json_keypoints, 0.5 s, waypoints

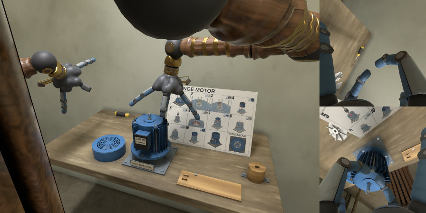R 582 -34 205, -8 16 -98, -97 -23 4, 24, tips 0 -22 163, 146 0 157, 0 22 163, -146 0 157. L 581 410 289, 78 26 -57, -6 94 34, 24, tips 0 22 163, 144 0 160, 0 -22 163, -146 0 157. Base. Camera -138 -316 569, 85 35 -39, 37 -93 -2
{"right": {"points": [592.2, -52.7, 322.8, 603.8, -28.8, 203.7, 561.1, -38.8, 205.6], "thumb": [0.0, -21.5, 162.8], "index": [146.0, 0.0, 157.2], "middle": [0.4, 21.9, 162.9], "ring": [-145.9, 0.1, 157.4]}, "left": {"points": [488.2, 378.0, 358.2, 579.9, 430.4, 297.1, 582.7, 388.9, 281.8], "thumb": [0.0, 21.8, 163.0], "index": [143.5, 0.0, 159.8], "middle": [-0.2, -22.1, 162.8], "ring": [-146.0, -0.1, 157.4]}, "base": [0.0, 0.0, 0.000]}

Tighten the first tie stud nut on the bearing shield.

{"right": {"points": [593.3, -52.7, 318.4, 605.2, -27.5, 199.7, 562.9, -39.3, 201.0], "thumb": [0.0, -21.6, 162.7], "index": [145.2, 0.0, 157.6], "middle": [0.3, 22.2, 163.1], "ring": [-145.9, 0.0, 157.3]}, "left": {"points": [488.4, 377.8, 358.1, 580.1, 430.4, 297.0, 582.9, 388.6, 281.6], "thumb": [0.0, 21.8, 163.1], "index": [146.4, 0.0, 157.0], "middle": [-0.6, -22.4, 162.8], "ring": [-146.1, -0.1, 157.4]}}
